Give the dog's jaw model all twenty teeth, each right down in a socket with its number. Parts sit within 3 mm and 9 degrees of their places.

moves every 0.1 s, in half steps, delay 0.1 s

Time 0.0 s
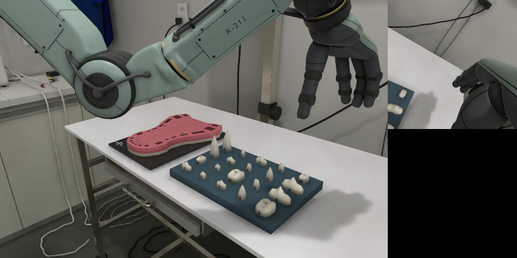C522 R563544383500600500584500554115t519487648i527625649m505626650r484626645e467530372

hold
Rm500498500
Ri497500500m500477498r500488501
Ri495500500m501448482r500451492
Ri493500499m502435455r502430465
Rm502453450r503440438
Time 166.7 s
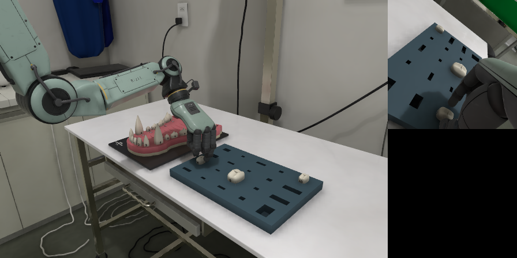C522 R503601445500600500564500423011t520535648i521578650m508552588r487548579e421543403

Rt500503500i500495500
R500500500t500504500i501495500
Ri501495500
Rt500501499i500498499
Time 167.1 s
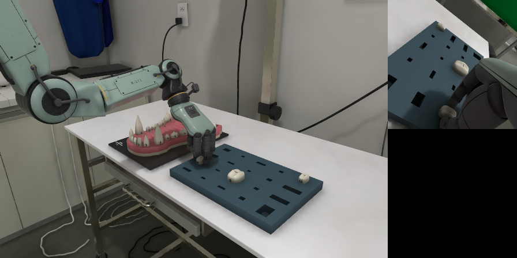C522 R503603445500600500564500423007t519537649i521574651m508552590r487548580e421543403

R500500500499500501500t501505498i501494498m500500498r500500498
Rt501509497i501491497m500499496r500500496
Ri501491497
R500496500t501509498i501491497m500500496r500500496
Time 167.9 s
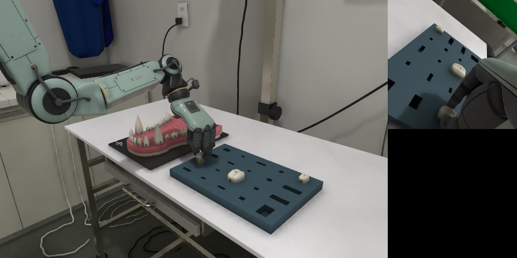C522 R503598445500600500564500423005t520538648i521572650m508552583r487548574e421543403

R492426547500482500500m500500496r500501497
R488444579500468500500
R485464604499458501500m500500497r500501497
R482480621499452501500
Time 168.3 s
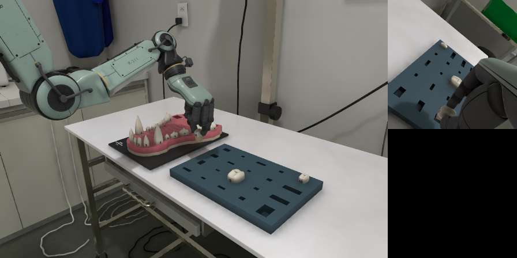C522 R502582455500600500574500433005t520538649i521572650m508552579r487549570e422542407

R480490628500450500500m500501498r500501498
R479496630503448500500
R479500630503448500500m500502499r499502499
R480500628503448500500
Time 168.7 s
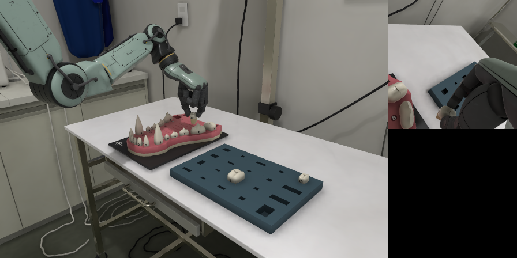C522 R497579486500600499595500470005t520538649i521572650m508553576r487550568e423538420

R480500628503448500500
R479500630503448500500
R479502630503448500500
R480502626503448500500
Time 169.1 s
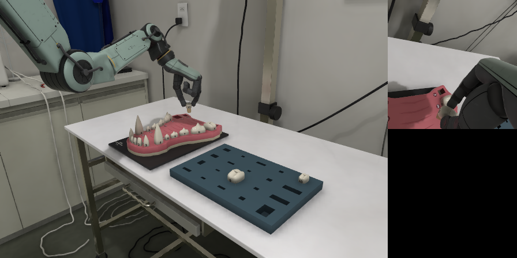C522 R493579510500600499600500503006t520538649i521573650m508554576r486552567e425533429

R482510613503454500500
R485520593504462501500
R492530558504476501500
R498534524503490500500
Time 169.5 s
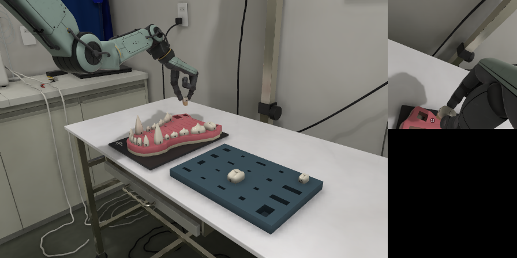C522 R489582535500600498593501537006t520538649i521573650m508554576r486552567e428524441

R500524506
hold
R500502497503500500500
hold
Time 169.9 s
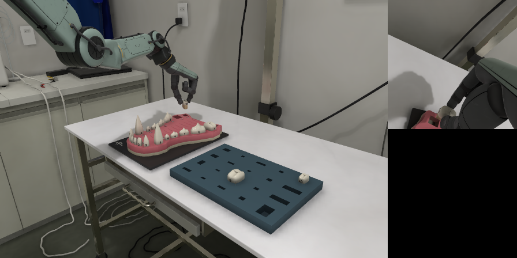C522 R488586538500600499591500541006t520538649i521573650m508554576r486552567e428522443

R500500500
hold
hold
R500514500
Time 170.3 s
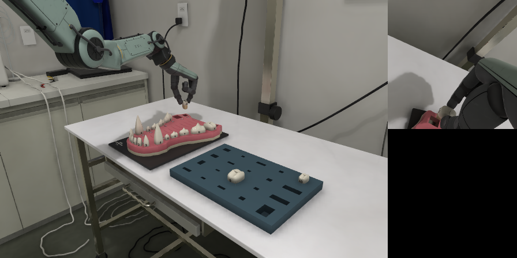C522 R488586538500600500591500541006t520538649i521573650m508554576r486552567e428523443

R500528500
R500534500
R499532501
R500526500
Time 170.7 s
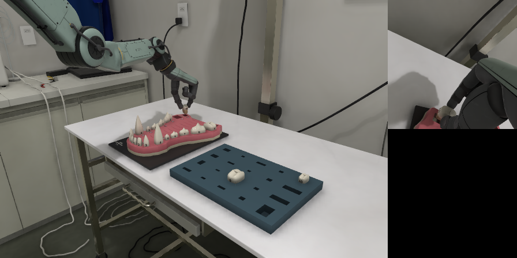C522 R488592538500600500591500541006t520538649i521573650m508554576r486552567e428522444

R500520500
R500518500
R500516500t501507498i501494498
R500510500t500502499i500498499
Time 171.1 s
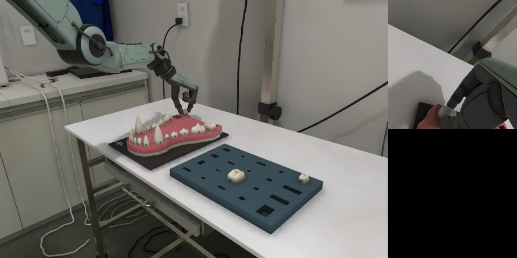C522 R488597538500600500591500541006t520538649i521573650m508554576r486552567e429521445

Rt500499500i500501500
R500500500
Rt500499500i500501500
Ri500501500
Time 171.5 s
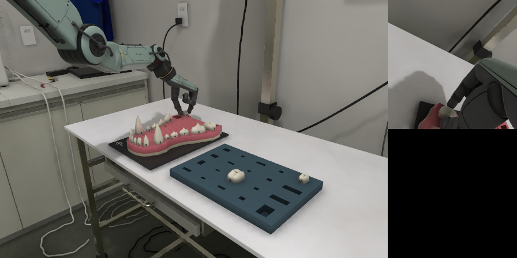C522 R488598539500600500591500541008t519537649i521574650m508554576r486552567e429521445

Rt500497500i499503500
Rt500496500i499505500m500499503r500499503
Rm500499504r500499506
Rm500499509r500499506
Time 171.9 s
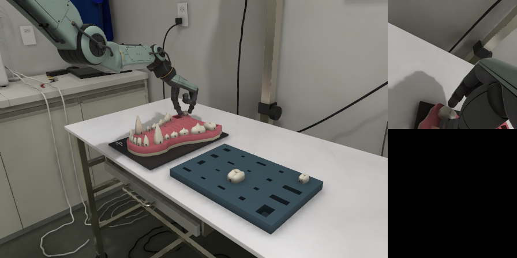C522 R488598539500600500591500541013t519534649i520578650m508554578r486551569e429521445

R500488497i500501500m500500505r500499507
R500468497m500500503r501499506
R510452485500498500500m500500503r501498505
R526448464500496500500
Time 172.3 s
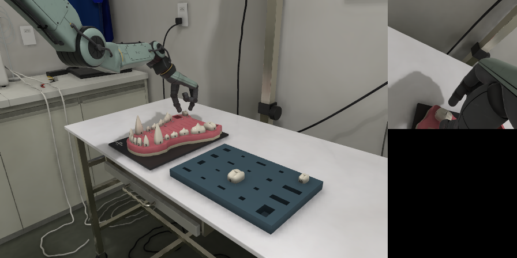C522 R488593538500600500591500542015t519533648i520580650m508553584r486549577e428522444

R545460434499496501500
R562478409499494501500m500500503r500500501
R573492395500494500500
R575498391500494500500t500499500i499501500
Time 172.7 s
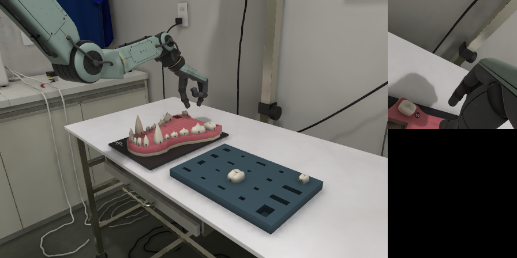C522 R499586522500600500589500545015t519532648i520580650m508552587r487548579e430529433

R573500392500494500500t500495500i499504500m500500502
R572502393500492500500t500493500i499506500
R572502393497492500500
R572502393497494500500
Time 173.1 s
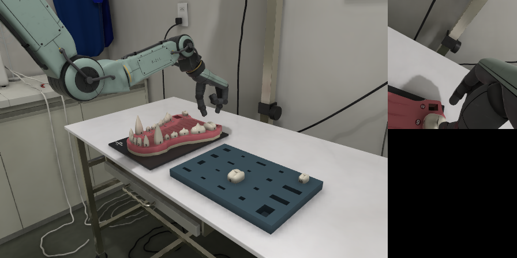C522 R515586498500600501587500550022t519527649i520584650m508552590r487548580e433536418

R572500393500494500500
R572500393500494500500i500501500
R572500393500494500500
R572500393500494500500
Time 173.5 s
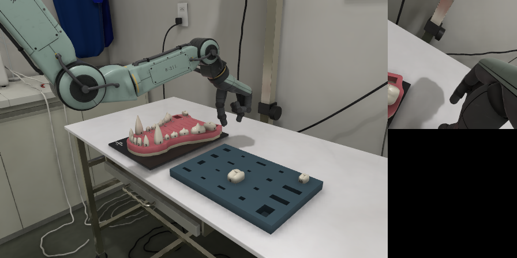C522 R531586475500600500584500554025t519526648i520586650m508552590r487548580e437538407

R573500395499494499500
R573500395499494499500
R572500393500494500500
R572500393499494501500
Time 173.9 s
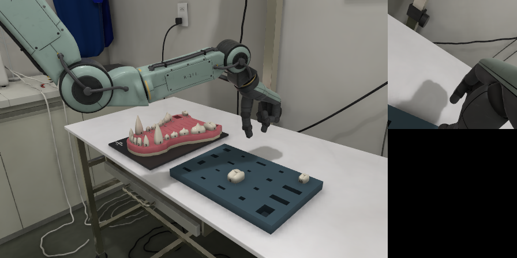C522 R547586452500600501581500559025t519525648i520587650m508552590r487548580e444536400

R572498393499494499500
R572500393499494499500
R566508402500494500500
R558514416500494500500
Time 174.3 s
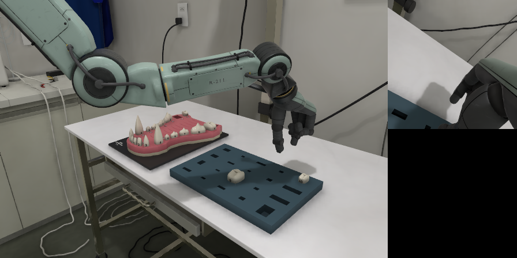C522 R565586426499600501577500563025t519525648i520587650m508552590r487548580e460529390

R540526441
R519534471
R504528493499500499500
R500510500
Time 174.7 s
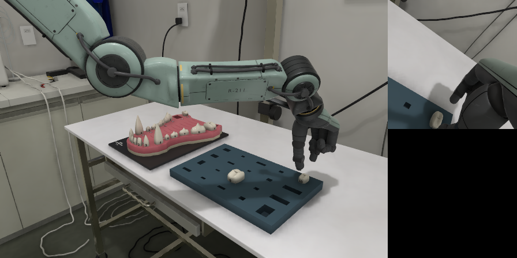C522 R570592417499600501576500565025t519525648i520587650m508552590r487548580e466525387

hold
hold
hold
hold
